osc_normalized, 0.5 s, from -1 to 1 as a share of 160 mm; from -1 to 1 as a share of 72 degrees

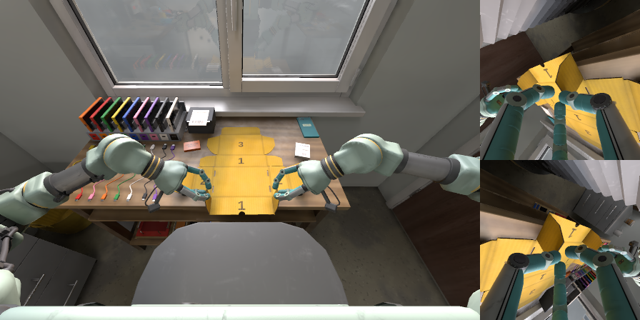R 377 -121 75, 0 69 -72, 0 72 69, 12, tips 0 -7 142, 15 9 147, -15 9 147. L 376 108 75, 0 -69 -73, 0 73 -69, 12, tips 0 7 142, 15 -9 147, -15 -9 147. Base. Head 0 49. Camera 102 0 540, 65 0 -76, 0 -100 0

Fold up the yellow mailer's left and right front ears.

[-0.003, 0.245, -0.092, 0.000, 0.000, 0.000, 0.69, 0.000, -0.068, 0.026, 0.000, 0.000, 0.000, 0.000, 0.000, 0.000, 0.003, -0.246, -0.090, 0.000, 0.000, 0.000, 0.68, 0.000, 0.067, 0.022, 0.000, 0.000, 0.000, 0.000, 0.000, 0.000, 0.000, 0.000, 0.000, 0.000, 0.000]
